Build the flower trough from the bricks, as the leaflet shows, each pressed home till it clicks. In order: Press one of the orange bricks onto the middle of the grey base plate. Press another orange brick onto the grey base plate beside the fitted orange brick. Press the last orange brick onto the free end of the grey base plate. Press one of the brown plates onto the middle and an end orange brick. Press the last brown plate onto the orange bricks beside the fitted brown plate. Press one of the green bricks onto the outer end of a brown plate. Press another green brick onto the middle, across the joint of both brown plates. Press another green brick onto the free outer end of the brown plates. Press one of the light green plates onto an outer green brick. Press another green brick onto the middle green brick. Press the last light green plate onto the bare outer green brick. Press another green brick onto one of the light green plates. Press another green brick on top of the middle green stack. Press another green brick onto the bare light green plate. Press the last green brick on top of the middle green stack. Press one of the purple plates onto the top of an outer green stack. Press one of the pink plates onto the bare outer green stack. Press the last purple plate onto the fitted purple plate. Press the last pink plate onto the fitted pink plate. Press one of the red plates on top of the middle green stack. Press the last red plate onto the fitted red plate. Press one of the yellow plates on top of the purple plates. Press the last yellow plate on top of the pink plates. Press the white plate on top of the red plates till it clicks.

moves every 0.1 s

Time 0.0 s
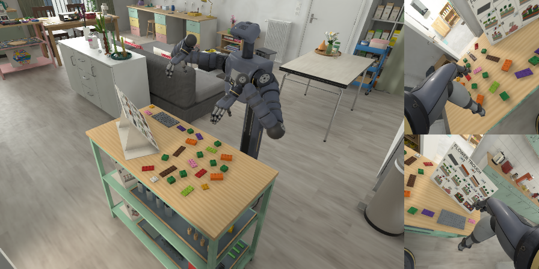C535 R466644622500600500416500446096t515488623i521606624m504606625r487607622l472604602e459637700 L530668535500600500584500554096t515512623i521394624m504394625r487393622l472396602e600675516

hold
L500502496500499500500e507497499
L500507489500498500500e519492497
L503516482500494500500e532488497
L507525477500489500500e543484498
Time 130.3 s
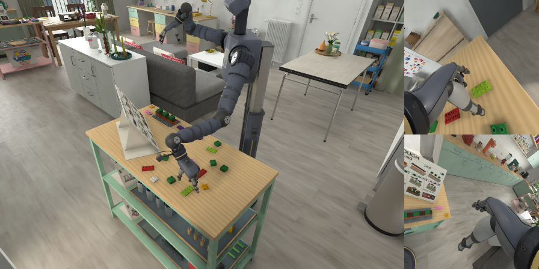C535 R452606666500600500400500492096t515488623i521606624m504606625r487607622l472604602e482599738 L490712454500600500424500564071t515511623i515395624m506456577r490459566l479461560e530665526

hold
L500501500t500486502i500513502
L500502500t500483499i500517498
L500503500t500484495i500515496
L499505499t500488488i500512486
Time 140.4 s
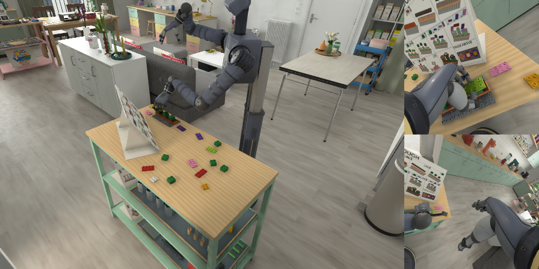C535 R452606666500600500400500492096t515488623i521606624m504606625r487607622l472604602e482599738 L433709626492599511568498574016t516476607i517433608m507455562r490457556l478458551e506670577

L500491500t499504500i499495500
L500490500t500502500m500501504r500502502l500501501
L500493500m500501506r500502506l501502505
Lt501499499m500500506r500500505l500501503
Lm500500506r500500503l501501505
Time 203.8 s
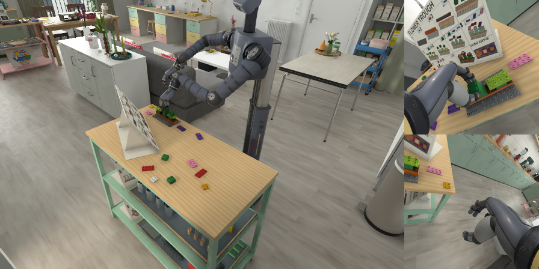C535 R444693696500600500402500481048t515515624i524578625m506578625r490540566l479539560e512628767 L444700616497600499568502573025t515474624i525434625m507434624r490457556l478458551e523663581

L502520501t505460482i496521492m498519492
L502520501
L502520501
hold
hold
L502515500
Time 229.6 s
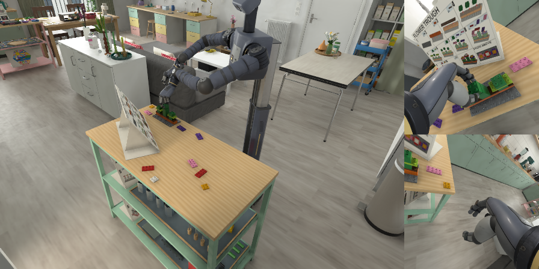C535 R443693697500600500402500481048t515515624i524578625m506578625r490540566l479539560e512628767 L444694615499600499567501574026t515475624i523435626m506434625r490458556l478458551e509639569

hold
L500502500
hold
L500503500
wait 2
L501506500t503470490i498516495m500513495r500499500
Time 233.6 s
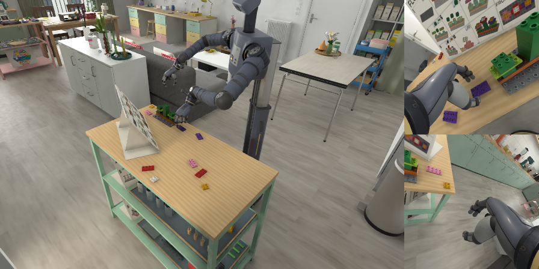C535 R443693696500600500402500481048t515515624i524578625m506578625r490540566l479539560e512628767 L473712586501600500574500567048t515485624i524422625m506422625r490460566l478461559e533645536

hold
L500500500501500500500
hold
hold
hold
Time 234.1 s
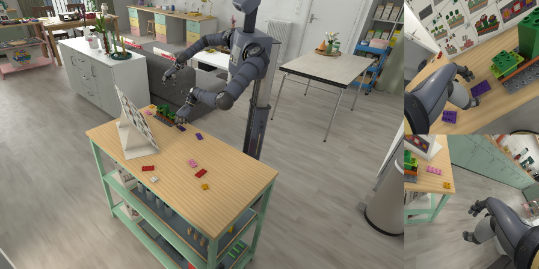C535 R443693696500600500402500481048t515515624i524578625m506578625r490540566l479539560e512628767 L473713586501600501574499567048t515485624i524422625m506422625r490460566l478461559e533645536

Lt500503501i499496501m500505498
Lt500511502i497487502m499520488
Lt501520500i495480500m499532469
Lt501522498i494479497m500526459
Lt500516497i494486496m501513468
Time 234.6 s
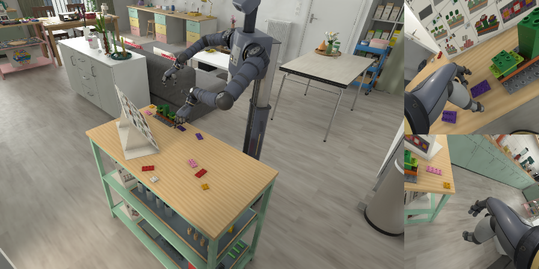C535 R443693696500600500402500481048t515515624i524578625m506578625r490540566l479539560e512628767 L473713586501600501574499567066t515507624i518398625m505455587r490460566l478461559e533645536

Lt500508498m501503482
Lm501501492
hold
hold
L500501500t500488501i500514502
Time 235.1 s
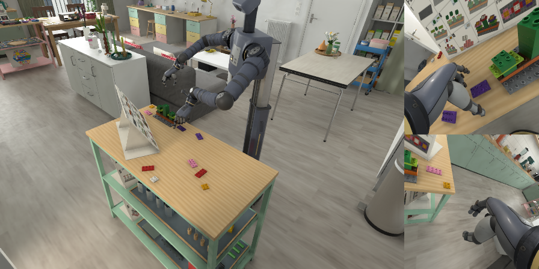C535 R443693697500600500402500481048t515515624i524578625m506578625r490540566l479539560e512628767 L473713586501600501574499567071t515512623i515395623m506457575r490460566l478461559e533645536

L499502500t500484500i500519497
L499503500t500484496i500516494
L500505501t500487489i501514483
L500507501t500488485i501511487
L500508500499500500500t501490487i501504492e498501503
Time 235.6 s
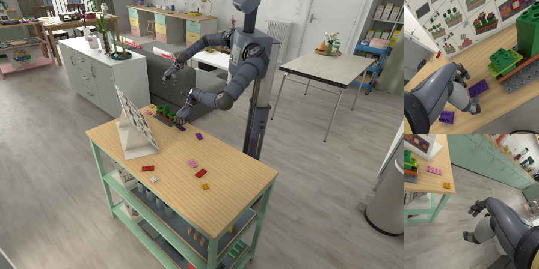C535 R443693697500600500402500481048t515515624i524578625m506578625r490540566l479539560e512628767 L473716587501600501574499567031t516486611i516423609m506457575r490460566l478461559e533646537

L500510499i500503498e498501503
L499512500
L500514500t500496499i500501499
L500513500t500493499i500503498m500500497r500500498l500500499
L501510500t500499500i500502500m500500499r500500499l501500500
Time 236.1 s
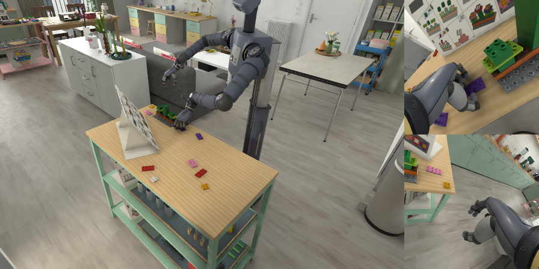C535 R443693697500600500402500481048t515515624i524578625m506578625r490540566l479539560e512628767 L473722586501600500574500567021t516478606i516426606m506457573r490460565l478461559e533648539

L500507500t500498500i501505500m500500498r500500498l501500499
Lt500503501i500499501m500500501r500500501l500500501
L500501500
hold
Lm500500501
Lt500496500i500504500
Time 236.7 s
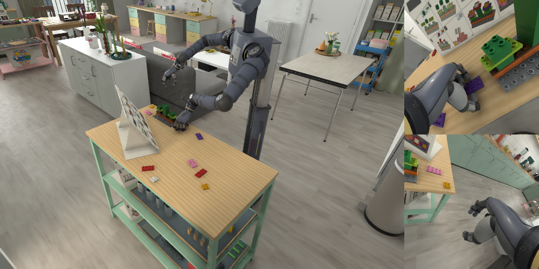C535 R443693697500600500402500481048t515515624i524578625m506578625r490540566l479539560e512628767 L473723586501600500574500567024t516480607i517426608m506457574r490460566l478461559e533649539

Lt501495500
Li501505500
Lt501497500i501505500
Lt500498500i500505500
Lt500502500i499500500
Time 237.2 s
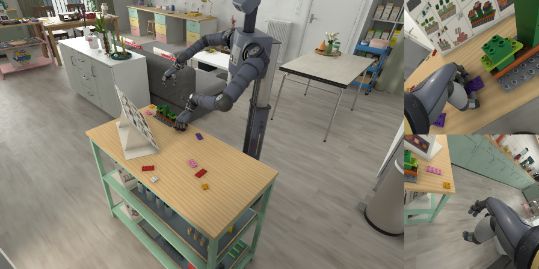C535 R443693697500600500402500481048t515515624i524578625m506578625r490540566l479539560e512628767 L473723586501600500574500567016t517475607i517432608m506457574r490460566l478461559e533649539

Lt500499498i501503498m500500499r500500499l501500499
Lt500494497i501507497m500500497r500500497l501500497
Lt501490497i502510496
Lm500500497r500500497l501500497
Lt501489497i502511496m500500497r500500497l501500498
Lm500500497l500500498
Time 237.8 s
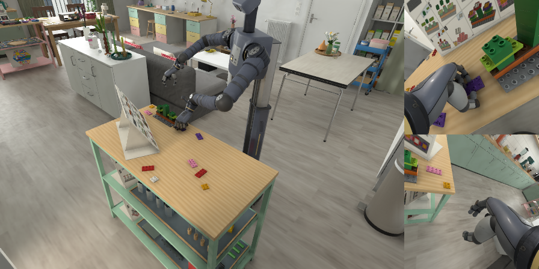C535 R443693697500600500402500481048t515515624i524578625m506578625r490540566l479539560e512628767 L473723586501600500574500567015t517475606i518433607m506457571r490460562l479461556e533649539

Lm500500497r500500497l500500498
L500500500m500500497l500500498
L500497500m500500497r500499497l500499498
L500493500
L500486500500500501500m500500497r500499498l500499498
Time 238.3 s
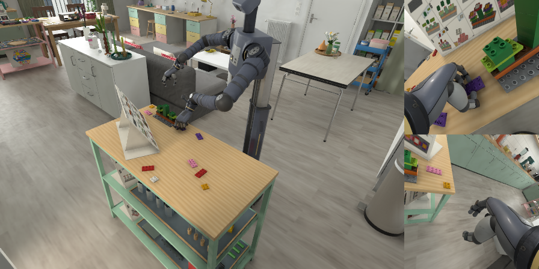C535 R443693697501600500402501481048t515515624i524578625m506578625r490540566l479539560e512628767 L473722586501600500574500567015t518475607i518433608m506457565r490459558l479460553e533648539

L499479501
L497471504e493488497
L494466508500499500500t500489495m500498499r500499499l500499499e488485500
L488463514
L483463521500498500500
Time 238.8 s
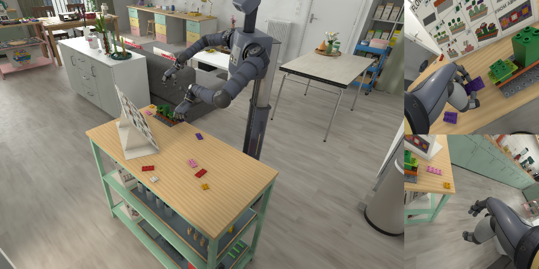C535 R443693696500600500402500481048t515515624i524578625m506578625r490540566l479539560e512628767 L470706590499600500573500568016t518475607i518433608m506455563r490458556l478458551e529642538

L479471526500497499500r499498499
L476482529500497499500
L476493527500498500500e478498529
L480501521500498501500
L489507511
